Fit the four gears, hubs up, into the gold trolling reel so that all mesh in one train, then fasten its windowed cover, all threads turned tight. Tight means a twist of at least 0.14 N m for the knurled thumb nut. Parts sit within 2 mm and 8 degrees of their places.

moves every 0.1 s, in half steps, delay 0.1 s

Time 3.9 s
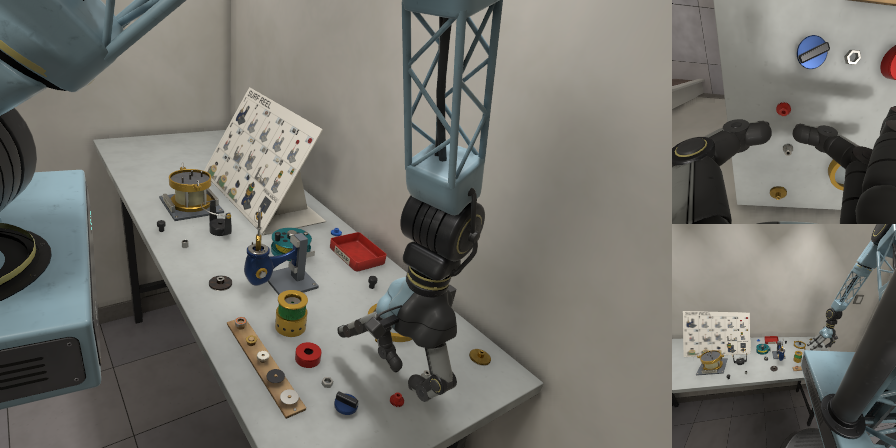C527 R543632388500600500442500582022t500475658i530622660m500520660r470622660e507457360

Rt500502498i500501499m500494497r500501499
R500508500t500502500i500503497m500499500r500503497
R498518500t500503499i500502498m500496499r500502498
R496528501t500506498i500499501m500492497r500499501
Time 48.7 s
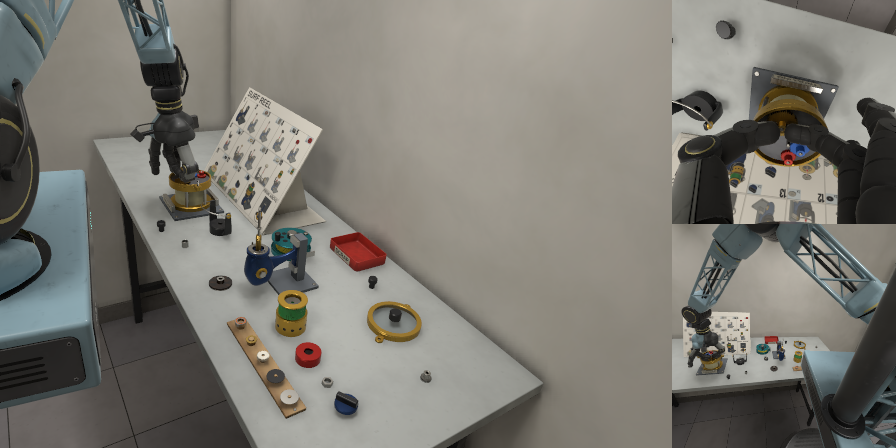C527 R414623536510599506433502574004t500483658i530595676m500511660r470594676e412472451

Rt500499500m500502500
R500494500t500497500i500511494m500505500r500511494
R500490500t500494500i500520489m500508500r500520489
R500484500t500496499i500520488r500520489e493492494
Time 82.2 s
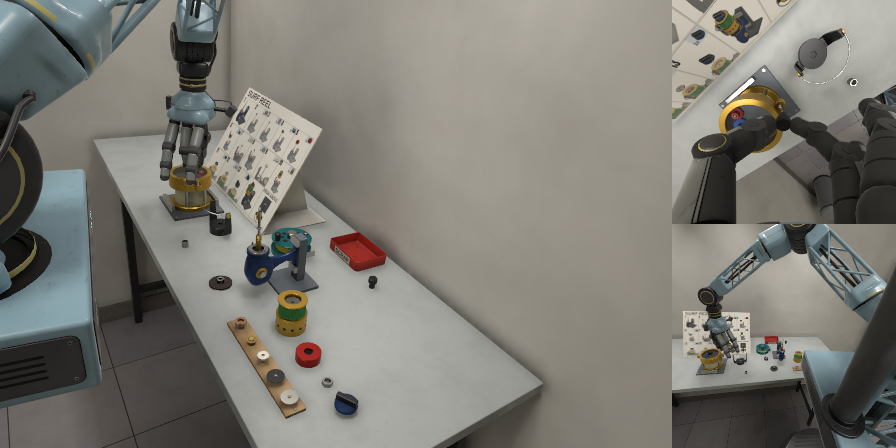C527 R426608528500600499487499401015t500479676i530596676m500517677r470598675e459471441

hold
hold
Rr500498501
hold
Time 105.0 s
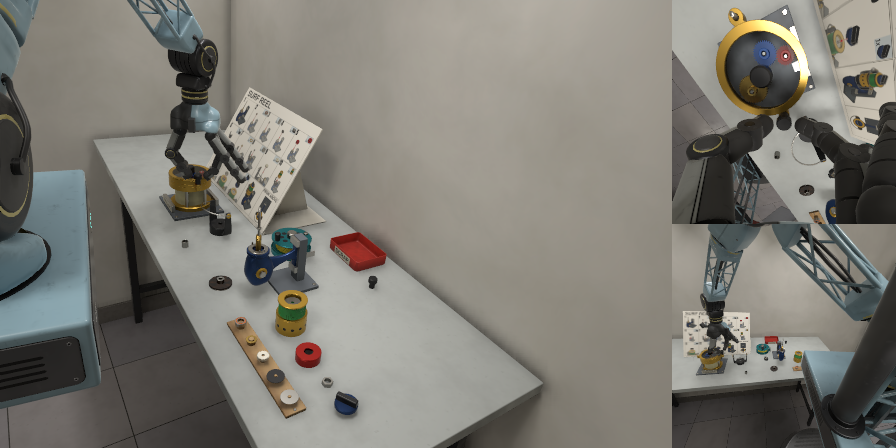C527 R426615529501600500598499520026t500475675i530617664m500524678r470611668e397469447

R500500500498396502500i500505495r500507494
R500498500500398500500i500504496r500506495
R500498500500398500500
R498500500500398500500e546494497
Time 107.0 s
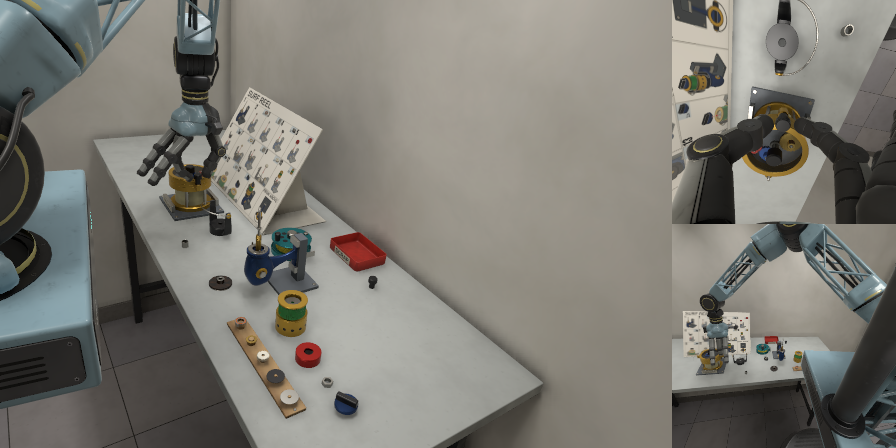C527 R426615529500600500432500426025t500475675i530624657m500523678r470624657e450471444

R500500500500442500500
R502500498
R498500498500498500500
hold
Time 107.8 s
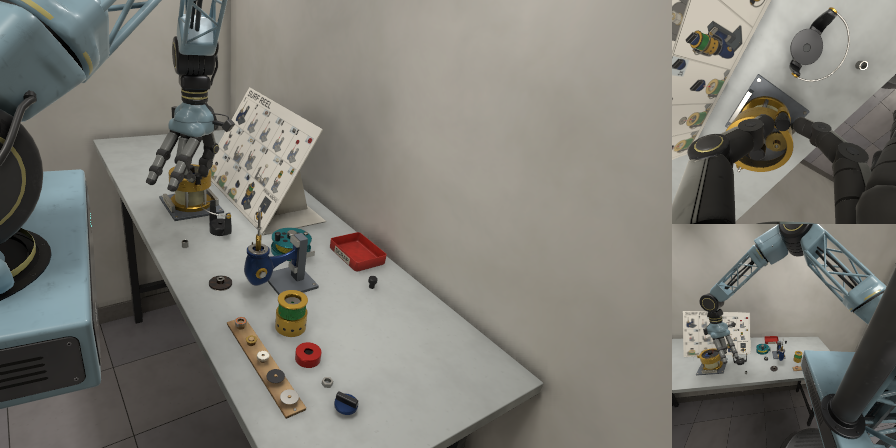C527 R426615529500600500459500409021t500477675i530624657m500521678r470624657e456473444

R500498500500518500500t500499500m500496500
R500498498500532500500m500496500e480490500
R498500498500548500500m500496500
R498500500500570500500t500503499i500499501m500496498r500499501
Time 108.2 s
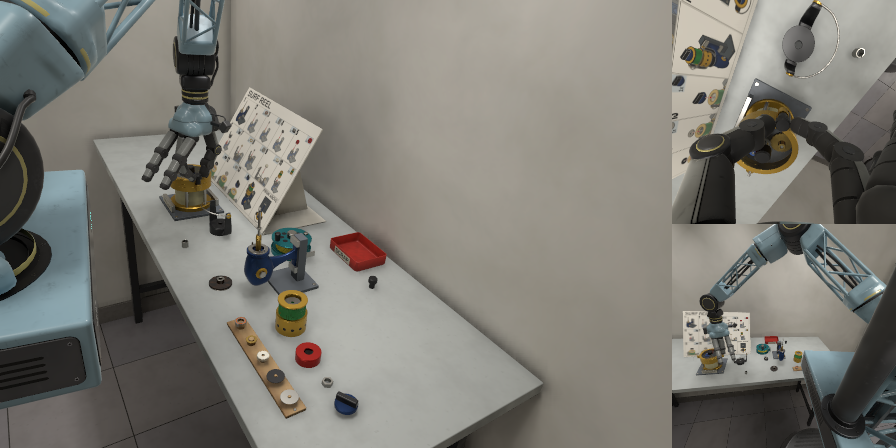C527 R426615528500600500443500418017t500477676i530624657m500517678r470624657e453472444

R500500500500588500500t500508498i500494505m500492496r500493506
R502498500500598500500t500511497i500493506m500488495
R500498500500602500500i500492506r500492506
R500498500500602500500i500492506m500487495r500492506
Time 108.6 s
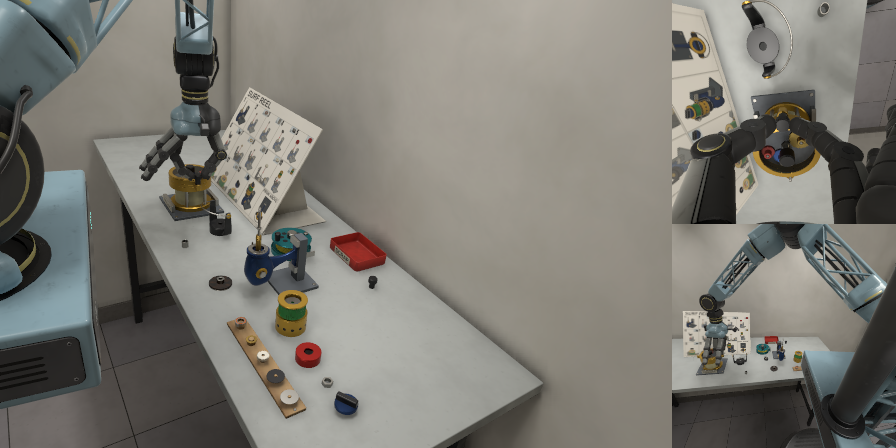C527 R426615529500600500405500468014t500479675i530619661m500516677r470619662e445469444

R500498500500602498500i500492506r500492506
R500498500500602498500i500492505r500492505e442488504
R500498498500602500500i500492505r500492505
R500498498500602500500i500492505r500492505
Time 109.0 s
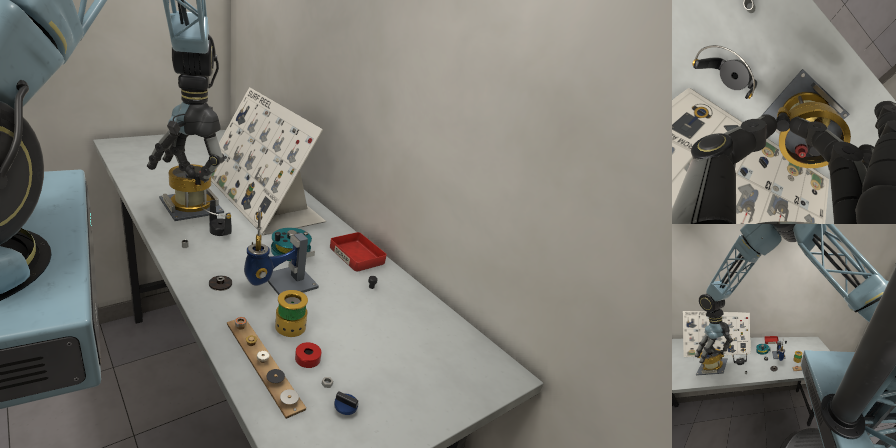C527 R426615529500600500409500542014t500479675i530609668m500516677r470609669e435467445

R500498498500602500500i500492505r500492505
R500498498500604500500i500492505r500492505
R500498498500606500500i500492504r500494503
R500498498500606500500e440500502
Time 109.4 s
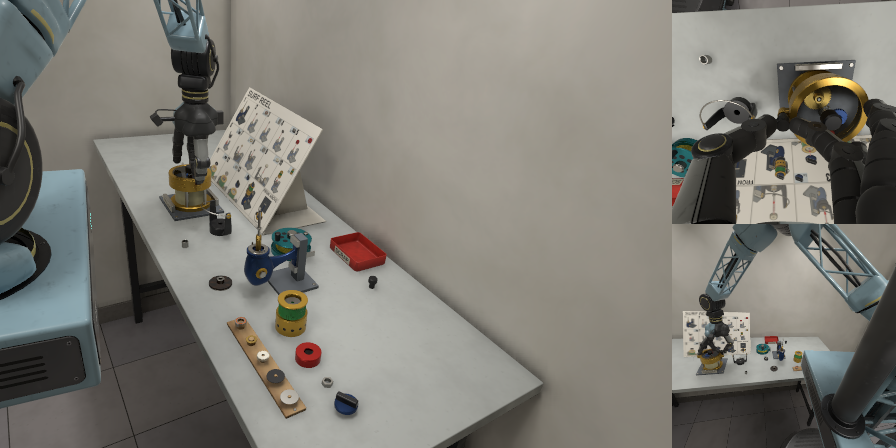C527 R426615529500600500463500593014t500479675i530600674m500516677r470600674e425465446

R500498498500604500500
R500498498500602500500i500498501r500498500
R500498498498602500500
R500498498498602500500r500498501
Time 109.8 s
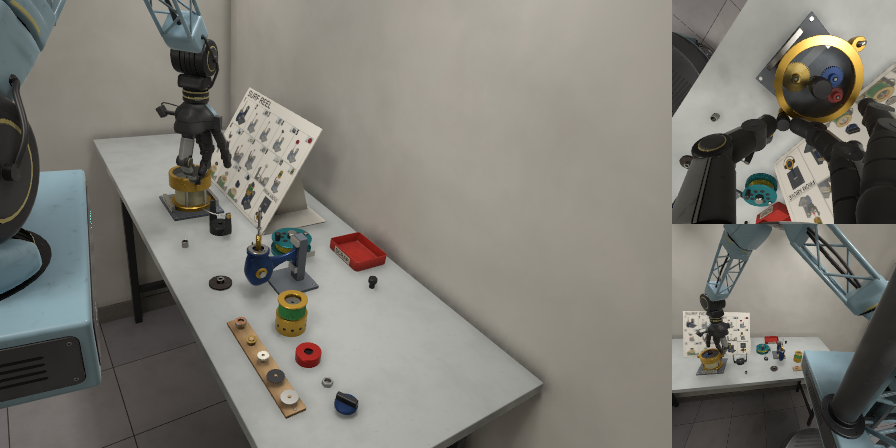C527 R426615529500600500537500593014t500479675i530596676m500516678r470596676e413466446

R500498498500602498500
R499498496500602498500
R499498496500604500500
R500498498500604500500e445514501
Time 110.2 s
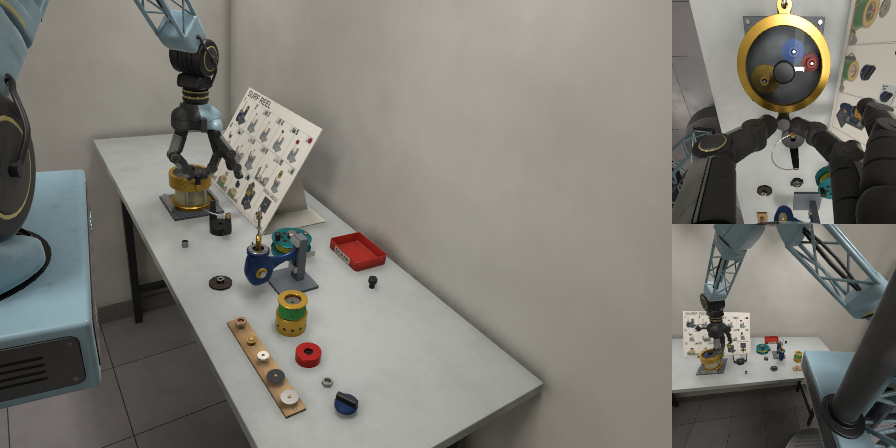C527 R426615529500600500591500542014t500480675i530595676m500517678r470595676e403467447

R500498498500602500500
R498498498500602498500
R500498498500600498500
R500498498500598500500
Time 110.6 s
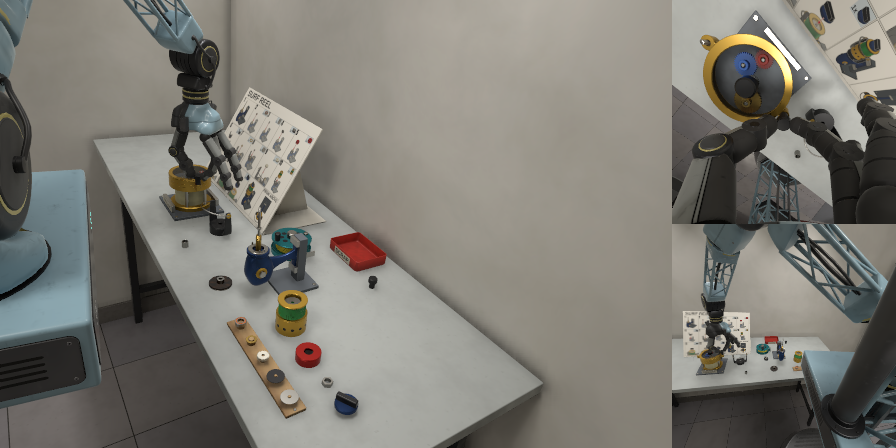C527 R426615529500600500595500468014t500480675i530595676m500517678r470595676e392471447

R498500498500598500500
R498498498500598500500e449524500
R498498498500596500500
R500498498500594500500
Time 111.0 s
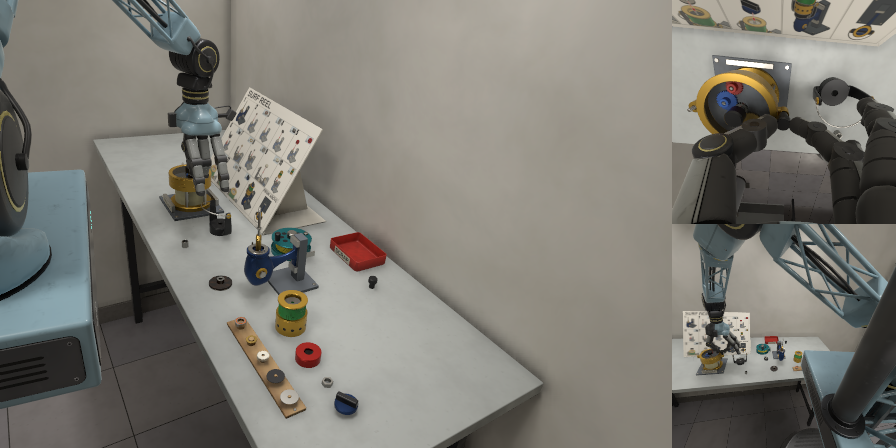C527 R426615528500600500551500414013t500480675i530595676m500516678r470595676e383475447

R500498498500582500500
R498498498500548498500
hold
R500498500500502500500
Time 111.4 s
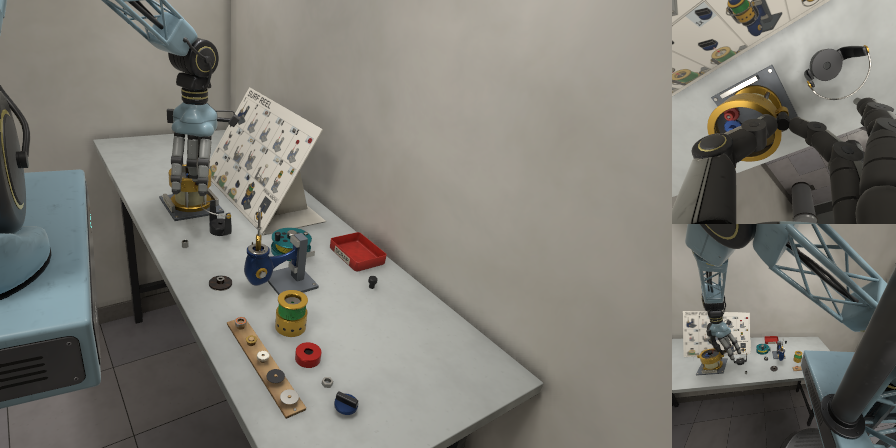C527 R426615528500600500506500400013t500480675i530595676m500516678r470595676e376479447

hold
hold
R500498498500490500500t500506498m500491497
R500498498500482500500t500501499m500498499
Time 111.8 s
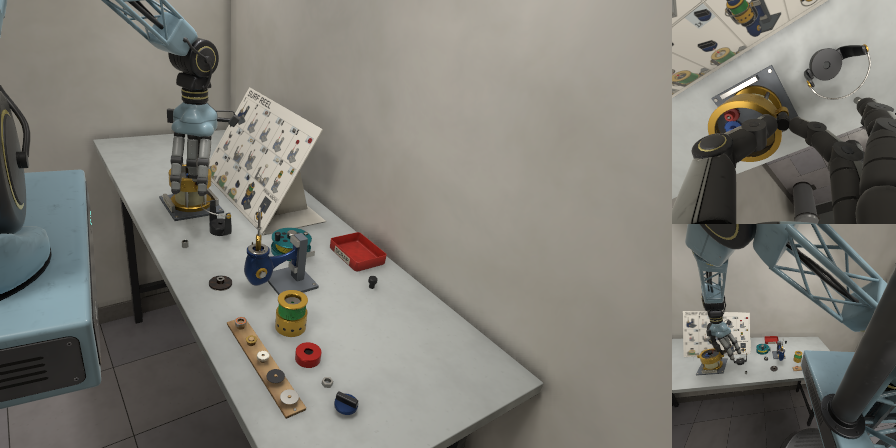C527 R426615528500600500506500400013t500480675i530595676m500516678r470595676e376479447

R500498498500466500500t500499500m500501500
R500498500500450500500
R502500500500430500500t500499500m500501500e524486501
R502500500500414500500t500499500m500501500
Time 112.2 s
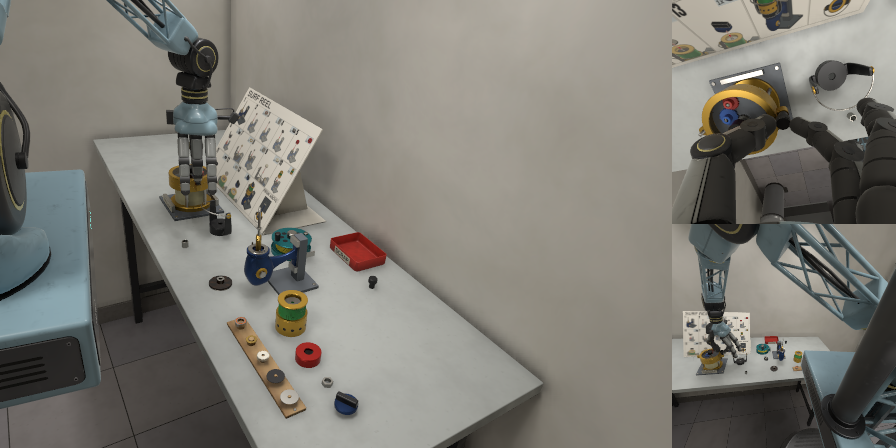C527 R426615528500600500535500406016t500478676i530595676m500518678r470595676e379477447

R500500498500406500500t500496500m500503500
R500500498500404500500m500503500
R502500500500402500500t500498500i500502499r500502499
R500498500500402500500i500515492m500503500r500515492
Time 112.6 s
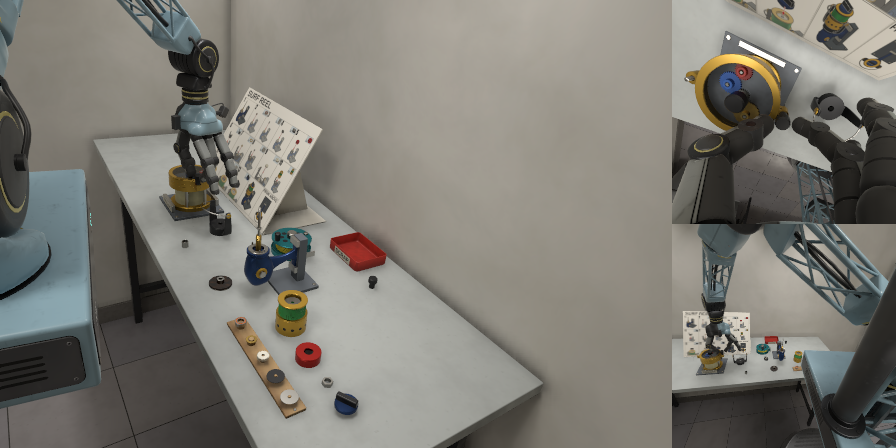C527 R426615528500600500586500449022t500475676i530595676m500521678r470595676e387473447

R500498500500400500500i500517491m500502500r500522487
R500500498500398500500i500516490r500522486e543486499
R500500502500398500500i500514490r500515489
R500500500498398502500i500512490r500509493
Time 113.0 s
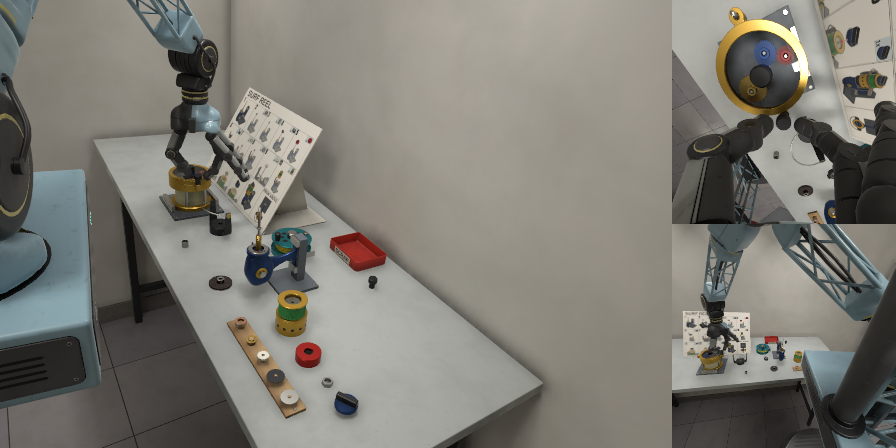C527 R426615529500600500598499521025t500475676i530612667m500523678r470617663e397469447

R500498500498398502500i500510492r500505495
R502498500500398500500r500503497
R498498500500398500500r500502498
R498500498500396502500i500501499
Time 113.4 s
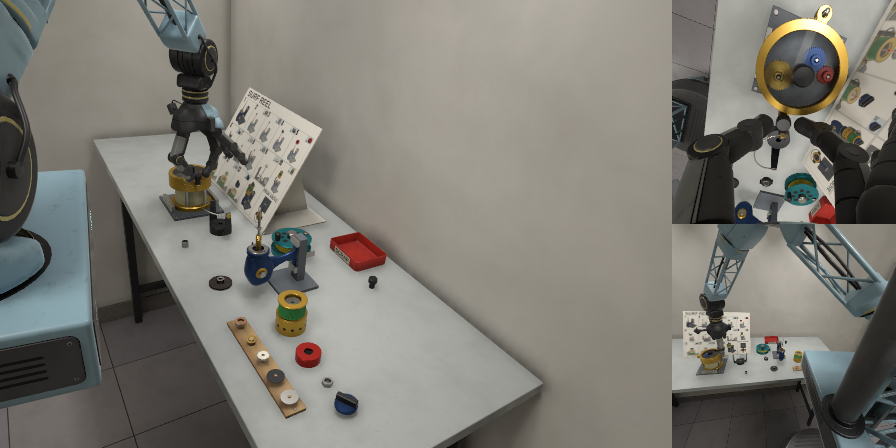C527 R426615529501600500557500582025t500475676i530624657m500523678r470623658e407467446

R500500498500396502500
R502500500500398502500e547498497
R500500500500398500500
R498500500500398500500
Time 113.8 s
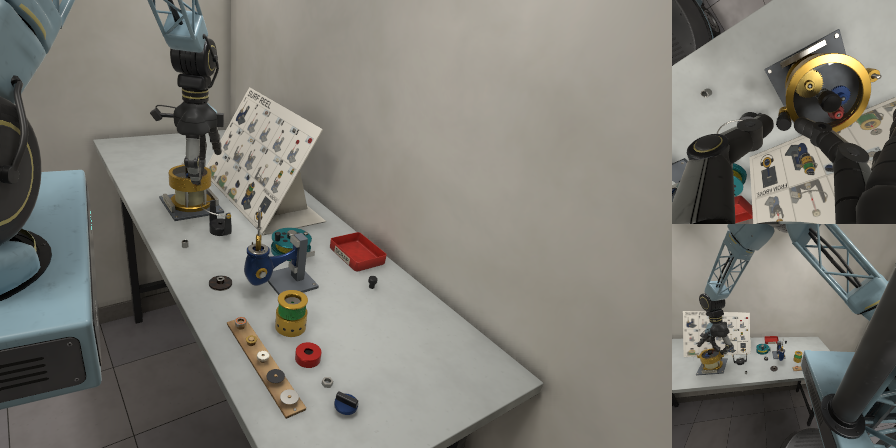C527 R426615529500600500485500599025t500475676i530624657m500523678r470625657e418465446

R500500498500398500500
R500500498500398502500
R498500498500396502500
R500500500500396500500
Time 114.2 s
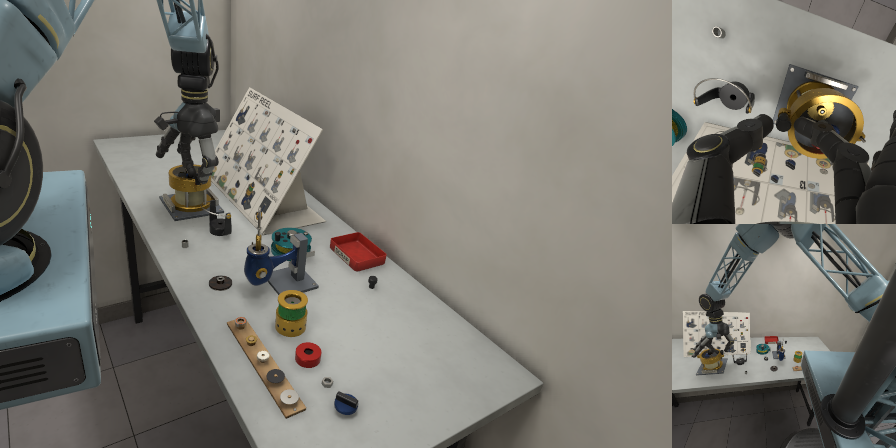C527 R426615529500600500421500561025t500475676i530625657m500523678r470625657e429466445

R500500498500398500500
R500500498500398500500e545510499
R500500500500398502500
R500498500500398502500
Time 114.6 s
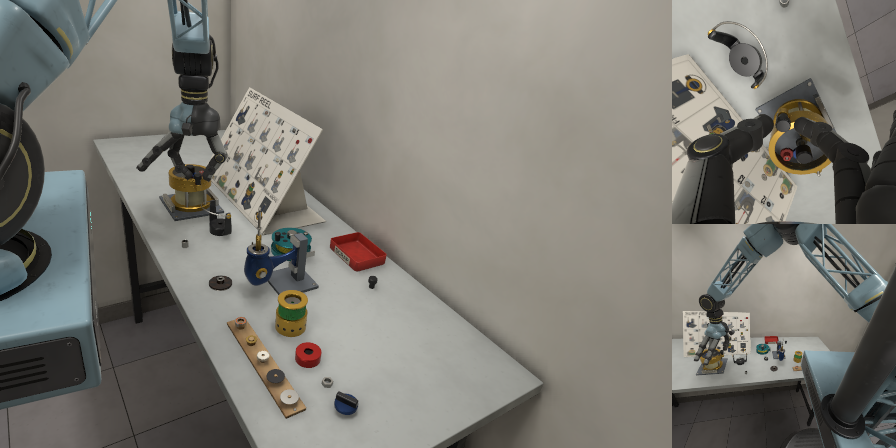C527 R426615529500600500401500490025t500475676i530625657m500523678r470625657e439467445

R502500498500400500500
R500500498500402500500
R498500500500402500500
R500500500500408502500
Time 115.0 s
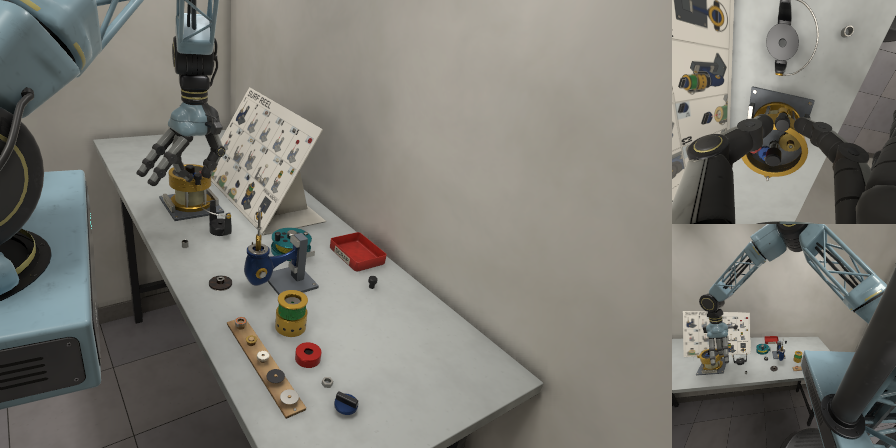C527 R426615529500600500433500426025t500475676i530625657m500523678r470625657e450471444

R502500500500442502500
Re504500499
hold
R498500498
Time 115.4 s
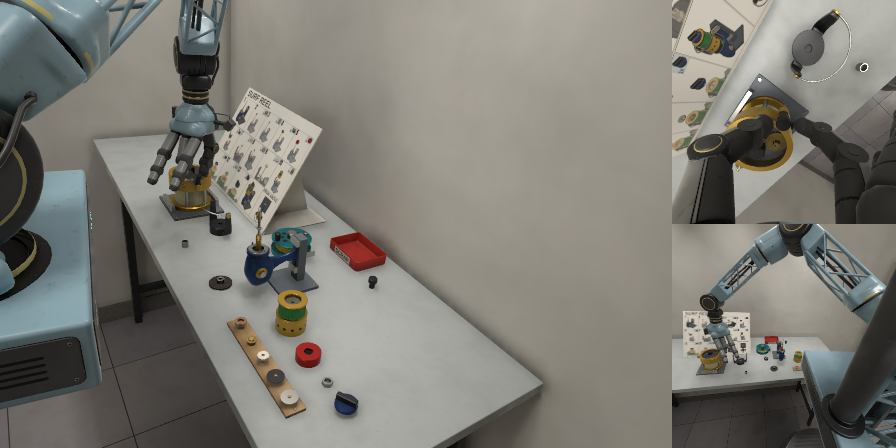C527 R426615529500600500462500407025t500475676i530625657m500523678r470625657e456473444

Rt500501500m500498500
R500500500500504500500t500504500m500495500
R498498500500508500500
R500500500500514500500t500504500m500495500
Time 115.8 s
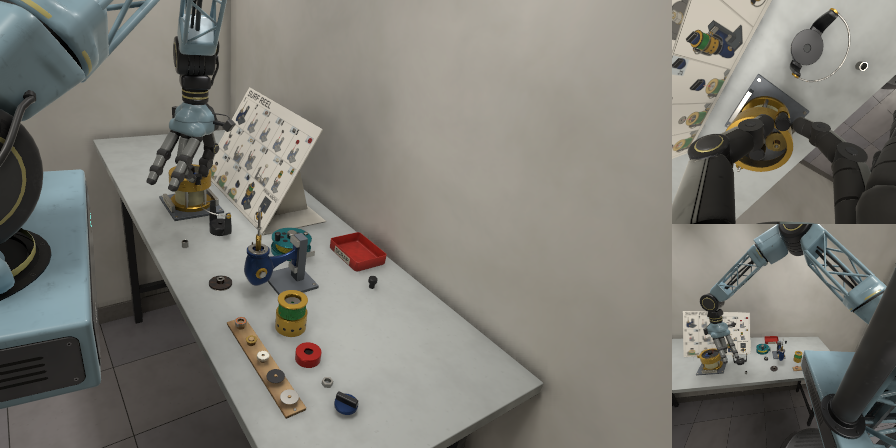C527 R426615529500600500460500408020t500477676i530625657m500520678r470625657e455473444

R500498498500518500500t500501500m500495500
R500498498500532500500t500499500m500495500
R500500498500548498500t500502499m500497499
R500500500500572498500t500506498i500496504m500493497r500496504
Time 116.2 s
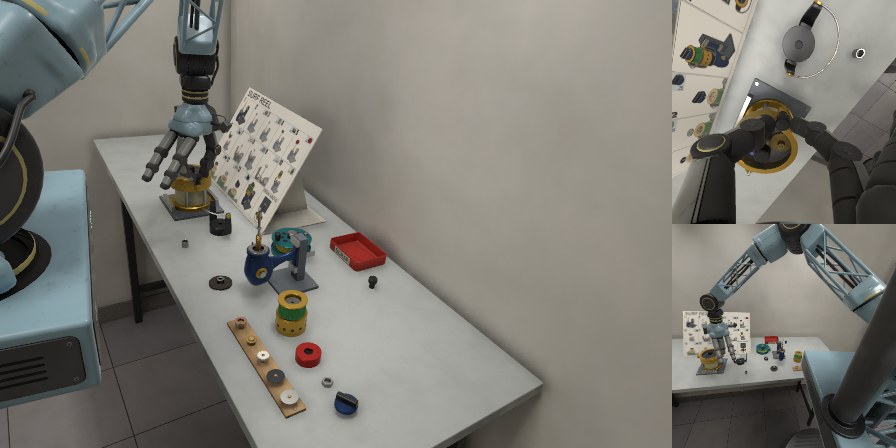C527 R426615528500600500444500417016t500477676i530625657m500516679r470625657e453472444

R500500502500590500500t500510496i500493506m500488494r500493506
R500500500500598500500t500510496i500493506m500487494r500493506
R500498500500600500500t500510497i500492506r500492506
R500498500500602500500i500492506m500486495r500492506
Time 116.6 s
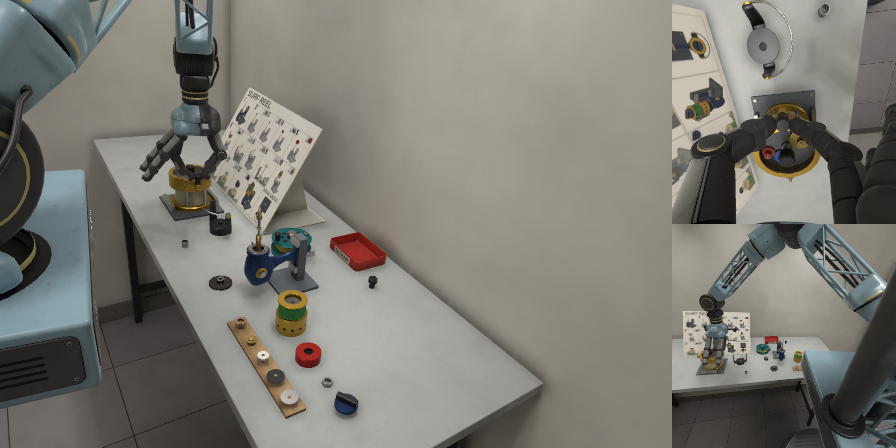C527 R426615529500600500405500468013t500479675i530618662m500516677r470618662e445469445

R500498500500602500500i500492506r500492506
R500498500500604498500i500492505r500492505
R500498500500604498500i500492505m500486494r500492505
R500498500500604500500i500492505r500492505e442492503
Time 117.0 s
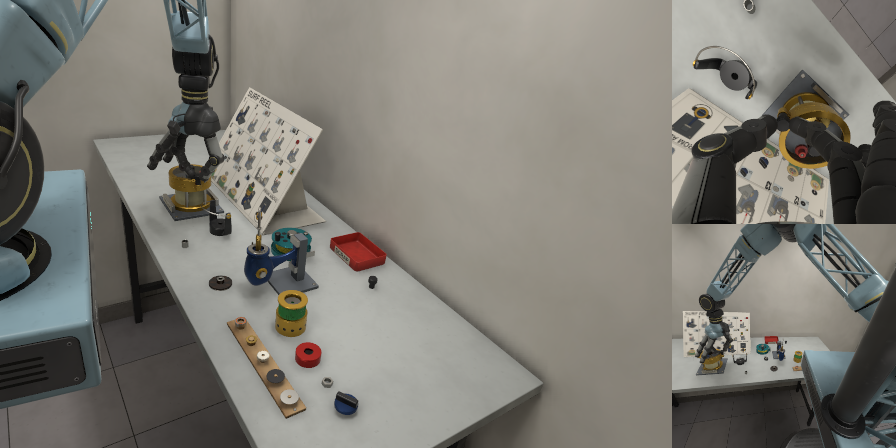C527 R426615529500600500409500542013t500480675i530608669m500516678r470608669e435467445

R502500498500604500500i500492505r500492505
R500498498500604500500
R500498498500604500500
R502498498500604500500
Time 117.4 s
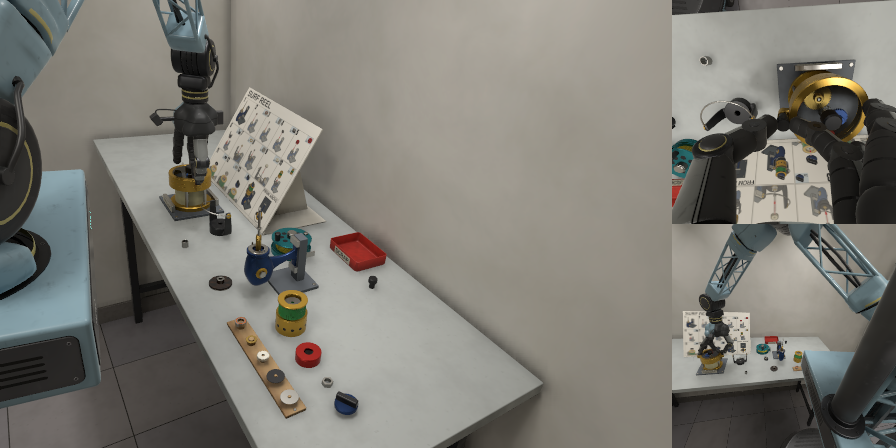C527 R426615529500600500464500593013t500480675i530600675m500516678r470600675e424465446

R500500498500604500500
R500500498500604498500
R500498498500604500500
R500498498500604500500
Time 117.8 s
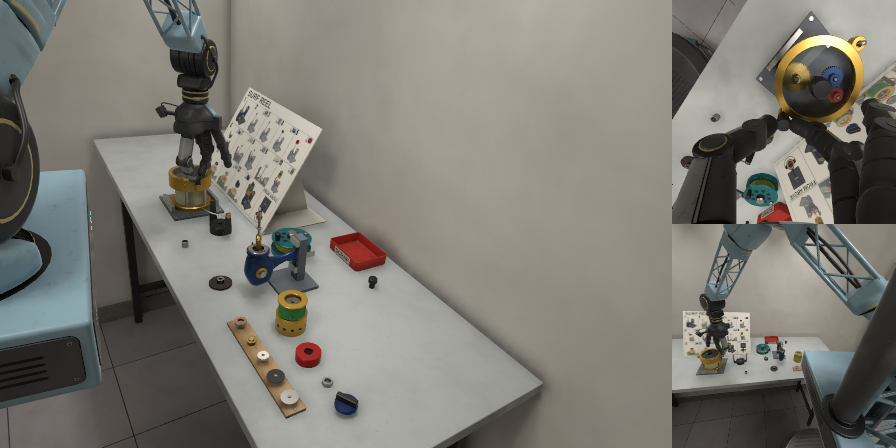C527 R426615529500600500538500592013t500480675i530599675m500517678r470599675e413466446

R501498496500606500500e442510503
R501498496498606500500
R500498498500602500500
R501500496500600498500
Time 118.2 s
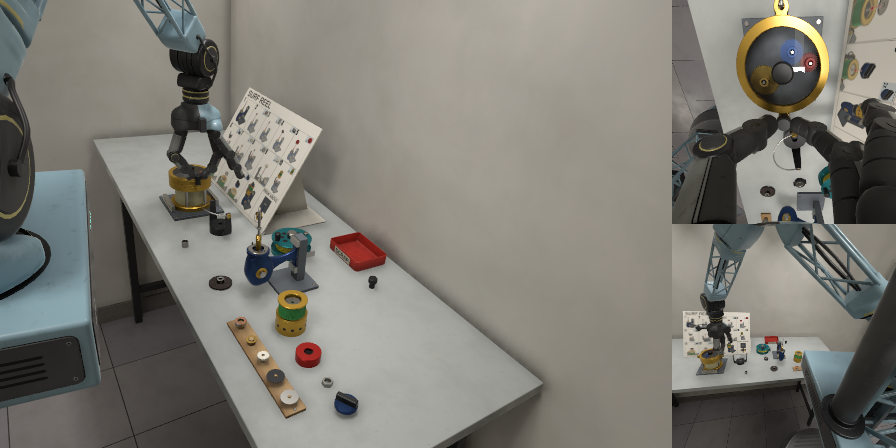C527 R426615529500600500592500540013t500480675i530599675m500517678r470599675e403468447

R501500496500600498500
R498502498500600500500t500506498i500500499m500487495r500500499
R498504500500600500500e448522504
R500504498500600500500t500505498m500490496
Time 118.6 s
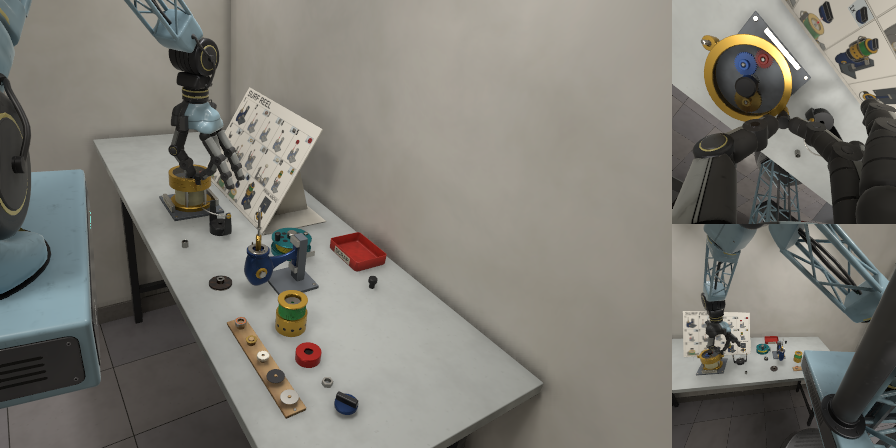C527 R427614528500600500595500468010t500481675i530599675m500514677r470599675e393470447

R498506498500584500500t500502499i500502499m500496499r500502499
R500506500500548500500i500506497r500506497
Ri500508496r500508496
Ri500507496r500507496
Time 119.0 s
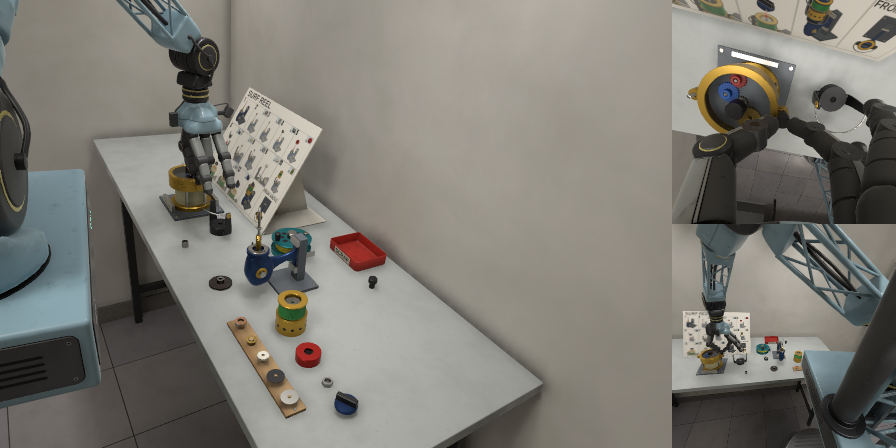C527 R426614528500600500568501427010t500481675i530602673m500514676r470602673e385473447

Ri500505497r500505497
R500500500500500500500i500503498r500503498
Ri500502498r500502498
Ri500502499r500502499
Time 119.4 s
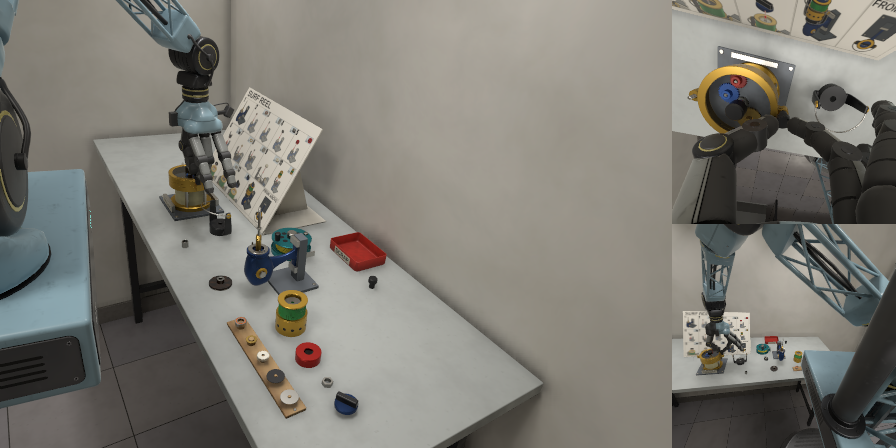C527 R426614528500600500568500427009t500481675i530608669m500514677r470608669e385473447

hold
R500500500500500500500
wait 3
R500504500500490500500m500497499
R498508500500478500500t500501500m500499500
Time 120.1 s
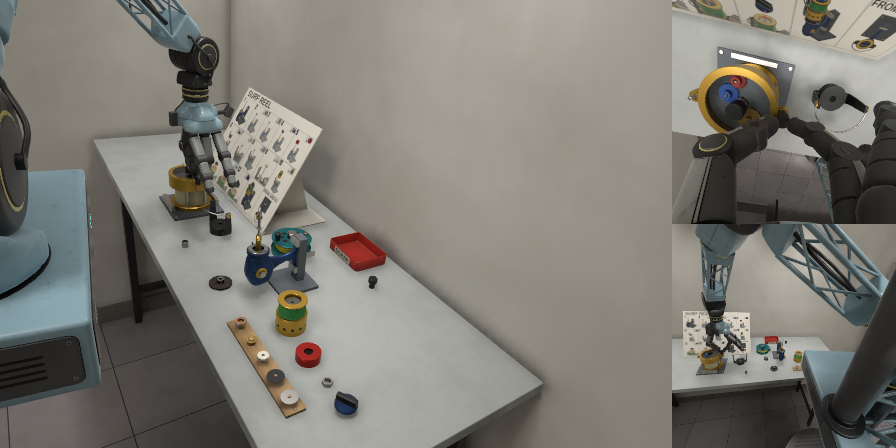C527 R427614528500600500568500426009t500481675i530610668m500514677r470610668e385473447

R498508500498464500500t500499500m500501500
R498506500498450500500
R500506498500430500500t500498500
R502504498500414500500m500500499
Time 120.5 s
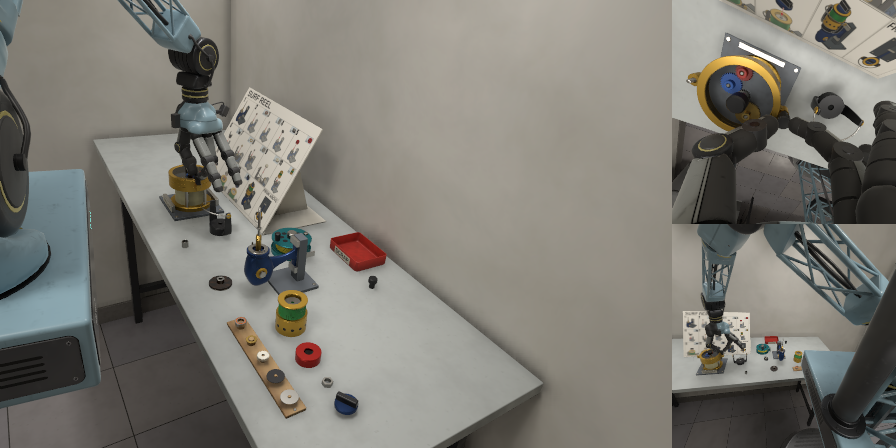C527 R426614528500600500583500445012t500481675i530610668m500516677r470610668e388472447

R500504500500406500500t500497500m500502500
R500502502500406502500t500496500m500503500e543488501
R500500500500406502500
R500498500500412502500t500499500
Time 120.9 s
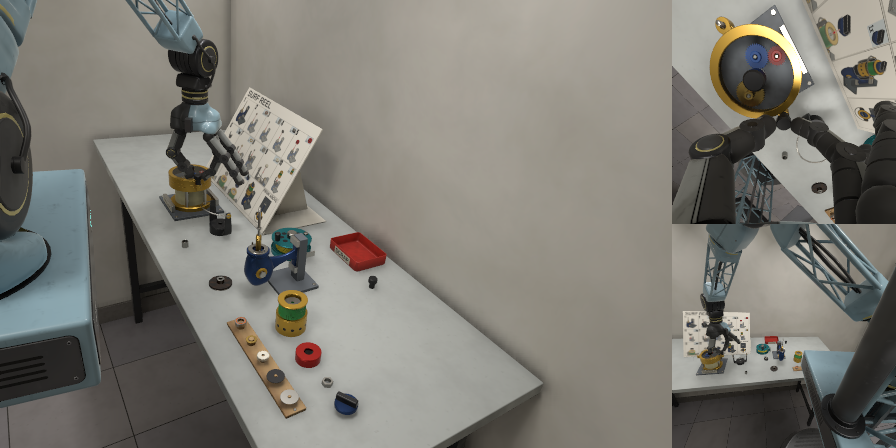C527 R426615529500600500600500507018t500478675i530610668m500518677r470610668e396469447

R502500500496436509500t500501500
R504504501490462518500t500502500m500499500
R504504501491484514500
hold
